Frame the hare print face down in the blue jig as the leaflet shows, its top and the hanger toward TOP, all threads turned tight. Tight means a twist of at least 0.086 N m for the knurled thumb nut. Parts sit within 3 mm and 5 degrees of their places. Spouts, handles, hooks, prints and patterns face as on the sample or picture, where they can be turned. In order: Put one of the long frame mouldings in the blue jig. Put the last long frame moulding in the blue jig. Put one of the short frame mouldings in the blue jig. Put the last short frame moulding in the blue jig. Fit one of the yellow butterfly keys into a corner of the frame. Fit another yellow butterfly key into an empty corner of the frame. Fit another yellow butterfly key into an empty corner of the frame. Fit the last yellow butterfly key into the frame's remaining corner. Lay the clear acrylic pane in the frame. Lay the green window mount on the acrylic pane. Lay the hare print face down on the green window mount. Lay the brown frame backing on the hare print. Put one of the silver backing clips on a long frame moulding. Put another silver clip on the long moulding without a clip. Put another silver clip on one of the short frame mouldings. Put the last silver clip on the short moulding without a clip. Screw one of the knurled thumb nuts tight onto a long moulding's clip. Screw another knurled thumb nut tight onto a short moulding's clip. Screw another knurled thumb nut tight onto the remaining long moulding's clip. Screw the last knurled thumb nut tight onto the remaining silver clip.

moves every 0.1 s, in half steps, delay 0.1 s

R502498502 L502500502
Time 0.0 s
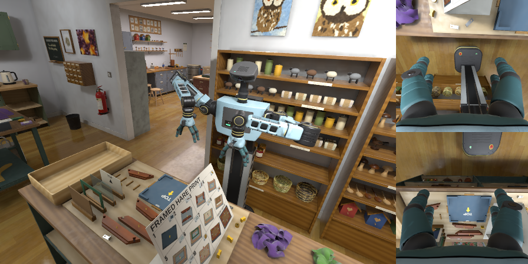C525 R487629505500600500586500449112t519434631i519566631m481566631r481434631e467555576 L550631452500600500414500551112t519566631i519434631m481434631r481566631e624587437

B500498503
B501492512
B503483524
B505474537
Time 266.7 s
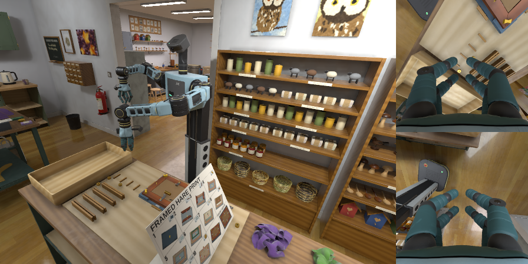C525 R361604603500600500409500541012t518486631i519514631m481514631r481486631e389551675 L402638483500600500518500402015t519515631i519484631m481486631r481515631e478571476

R506538499e496548499 L504540499e498544500
R504552499e496556499 L502554500e498556502
R502568502e496558499 L502566500e496562503
R502564502e498554498 L502562502e498558502
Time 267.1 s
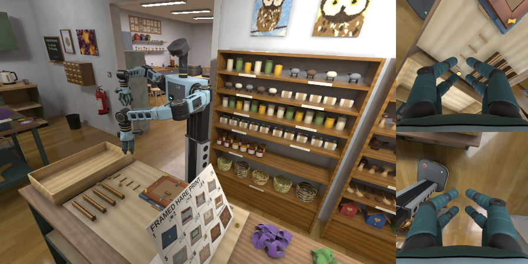C525 R362611603500600500409500541012t518486631i519514631m481514631r481486631e389556675 L403645483500600500518500402015t519515631i519484631m481486631r481515631e478576476

R502558502e498554498 L504556501e498554502
R504548499e498552498 L504548501e498550500
R504552499e498556498 L504552499e498554500
R504554499e498560498 L504554499e498558500
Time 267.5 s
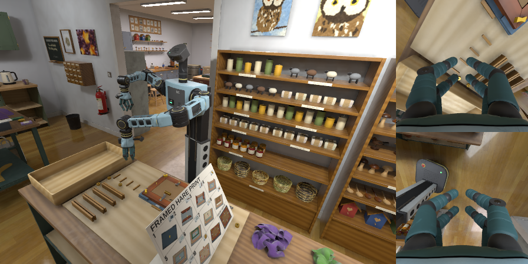C525 R362620603500600500409500541012t518486631i519514631m481514631r481486631e389565675 L403654483500600500518500402015t519515631i519484631m481486631r481515631e478586476

R502558500e498564498 L502560500e498562502
R502558500e496564499 L502560500e498562502
R504554499e496560499 L502554500e498556502
R504548501e498554498 L504548499e498552500
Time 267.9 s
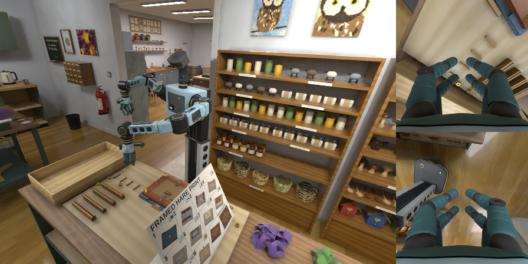C525 R362631603500600500409500541012t518486631i519514631m481514631r481486631e389574675 L403665483500600500518500402015t519515631i519484631m481486631r481515631e478595476

R504548501e498554498 L504550499e498552500
R504552501e498556498 L504552499e498554500
R504552499e496558499 L502552500e498554500
R502544500e496558499 L502544502e498550500
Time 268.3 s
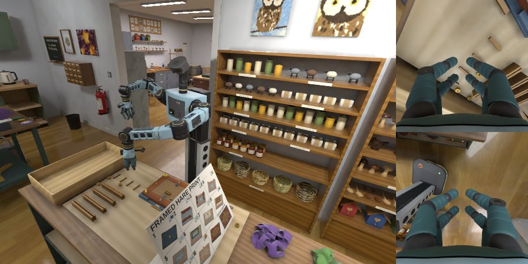C525 R362638603500600500409500541012t518486631i519514631m481514631r481486631e389583675 L403672483500600500518500402015t519515631i519484631m481486631r481515631e478604476

R502530500e496548499 L502530502e500540500
hold
L504506499
L504502499
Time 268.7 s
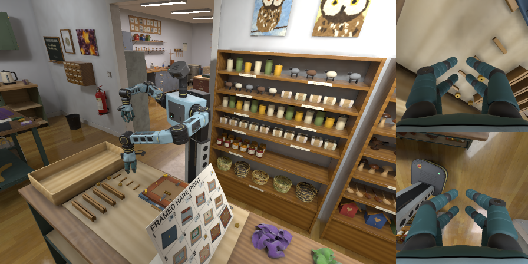C525 R362644603500600500409500541012t518486631i519514631m481514631r481486631e389591675 L403678483500600500518500402015t519515631i519484631m481486631r481515631e478611476

hold
hold
L518498496498498500500
L537496489498496502500
L566492481497492505500
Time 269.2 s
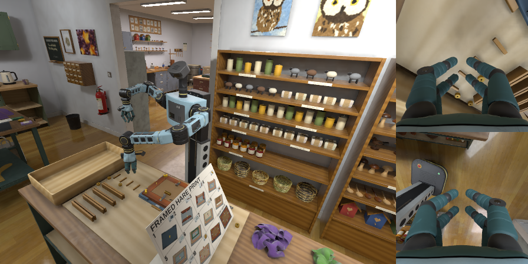C525 R362644603500600500409500541012t518486631i519514631m481514631r481486631e389591675 L403678483500600500518500402015t519515631i519484631m481486631r481515631e479611476

L592490475495488505500
L613488471493484505500
L627488471493482507500
L635490470493480507500
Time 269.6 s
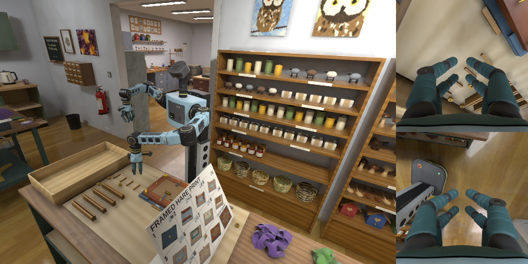C525 R362644603500600500409500541012t518486631i519514631m481514631r481486631e389591675 L415677480497600497524497403015t519515631i519484631m481486631r481515631e492610470

L640492473493480507500
L640492473495482507500
L640494475495482507500
L640494473495482507500
